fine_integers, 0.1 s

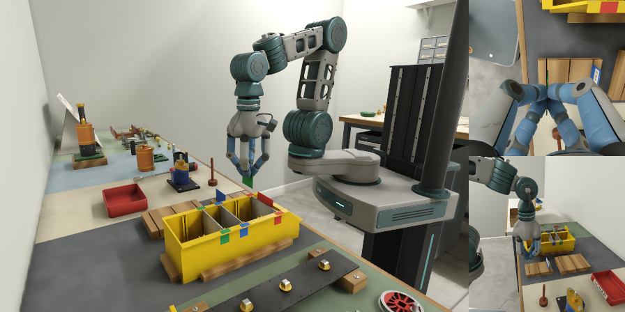R 437 42 953, 0 0 -100, 87 -48 0, 3, tips 0 -10 158, 13 0 157, 0 12 157, -11 0 158. Base. Camera 644 684 1188, -25 -93 -28, -97 26 -1
43666,4213,95305,27042,15934,37,314,0,-1036,15769,1266,0,15722,0,1178,15743,-1112,0,15793,0,0,0

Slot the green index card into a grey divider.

44225,5022,98298,27050,15929,-28,0,0,99,15186,-160,0,14866,0,-322,14943,450,0,14830,0,0,4
